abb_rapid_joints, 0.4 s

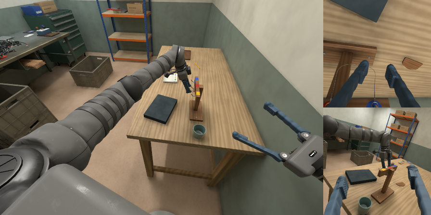R joints 4 23 6 140 -124 74 -70, 451 -113 1111, 55 83 -7, 77 -47 44, 124. L joints 75 14 -53 35 -140 91 -85, 788 169 927, 26 -30 -92, 93 34 15, 36. Camera 94 35 1430, 64 30 -70, 42 -91 0
T_ROB_R: MoveAbsJ [4.4,23.2,6.4,140.2,-123.8,73.7,-69.7], vmax, fine, tool0;
T_ROB_R: g_MoveTo 124.0;
T_ROB_L: MoveAbsJ [74.9,13.5,-52.6,35.0,-139.9,91.2,-84.9], vmax, fine, tool0;
T_ROB_L: g_MoveTo 36.3;

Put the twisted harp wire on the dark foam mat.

T_ROB_R: MoveAbsJ [4.5,23.2,6.4,140.2,-123.7,73.7,-69.7], vmax, fine, tool0;
T_ROB_L: MoveAbsJ [74.9,10.0,-52.4,29.7,-139.6,87.7,-85.1], vmax, fine, tool0;
T_ROB_L: g_MoveTo 2.2;
